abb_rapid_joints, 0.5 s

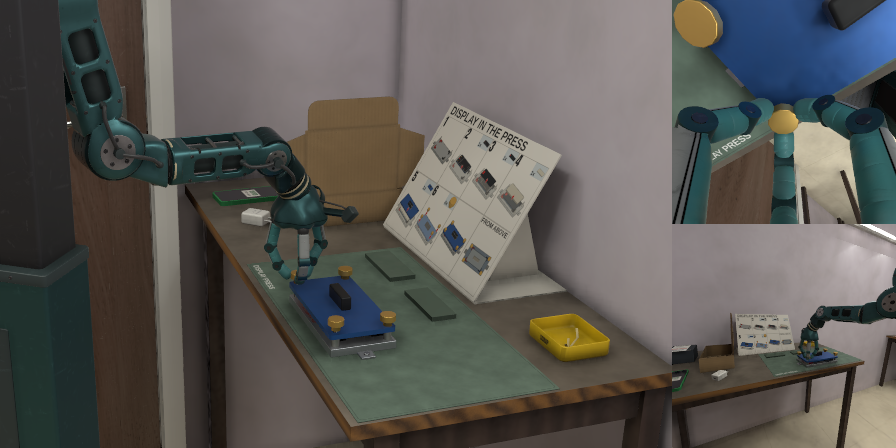R joints 44 5 83 12 -50 163, 377 -263 59, 0 1 -100, -86 51 0, 20, tips 0 -19 151, 16 9 151, -16 9 152. Torso joints 836. Base. Camera -1162 -755 731, 91 25 -34, 27 -96 2
MoveAbsJ [44.1,5.4,83.2,11.6,-50.2,162.7], vmax, fine, tool0;
g_MoveTo 20.0;
Set_thumb [0.0,-18.9,151.4];
Set_index [15.6,9.0,151.0];
Set_middle [-15.6,9.0,151.5];
Set_torso [836.0];
Set_base [0.0,0.0,0.0];

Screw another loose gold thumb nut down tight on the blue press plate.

MoveAbsJ [50.5,11.1,75.8,36.7,-69.8,111.5], vmax, fine, tool0;
g_MoveTo 27.3;
Set_thumb [0.0,-23.3,151.2];
Set_index [18.7,11.2,150.8];
Set_middle [-18.6,10.6,151.1];
